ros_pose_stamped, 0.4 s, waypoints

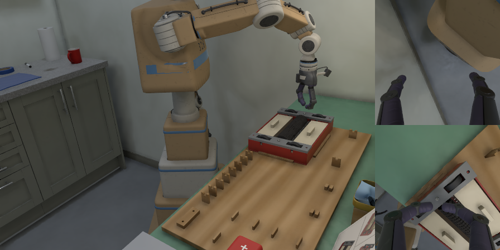R 478 -144 915, 0 0 -100, 23 -97 0, 15, tips 0 -17 130, 0 16 131. L 47 333 463, 8 0 -100, -76 -65 -6, 126, tips 0 75 146, 0 -74 147. Base. Camera 194 -1277 1409, -13 89 -43, 99 10 -9
right_pose: {position: {x: 0.4778, y: -0.1437, z: 0.9147}, orientation: {x: 0.993, y: 0.114, z: -0.001, w: 0.001}}
right_gripper: {position: 0.0155}
right_thumb: {thumb_x: 0.0000, thumb_y: -0.0165, thumb_z: 0.1301}
right_index: {index_x: 0.0000, index_y: 0.0155, index_z: 0.1308}
left_pose: {position: {x: 0.0467, y: 0.3327, z: 0.4626}, orientation: {x: -0.907, y: 0.420, z: -0.039, w: 0.017}}
left_gripper: {position: 0.1261}
left_thumb: {thumb_x: 0.0000, thumb_y: 0.0745, thumb_z: 0.1460}
left_index: {index_x: 0.0000, index_y: -0.0740, index_z: 0.1466}
base: {forward: 0.0000, left: 0.0000, turn_left: 0.000}

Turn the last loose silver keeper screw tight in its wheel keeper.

right_pose: {position: {x: 0.4777, y: -0.1443, z: 0.8997}, orientation: {x: 0.971, y: 0.240, z: -0.001, w: -0.001}}
right_gripper: {position: 0.0157}
right_thumb: {thumb_x: 0.0000, thumb_y: -0.0162, thumb_z: 0.1302}
right_index: {index_x: 0.0000, index_y: 0.0155, index_z: 0.1302}
left_pose: {position: {x: 0.0468, y: 0.3331, z: 0.4628}, orientation: {x: -0.906, y: 0.420, z: -0.039, w: 0.018}}
left_thumb: {thumb_x: 0.0000, thumb_y: 0.0746, thumb_z: 0.1460}
left_index: {index_x: 0.0000, index_y: -0.0741, index_z: 0.1465}
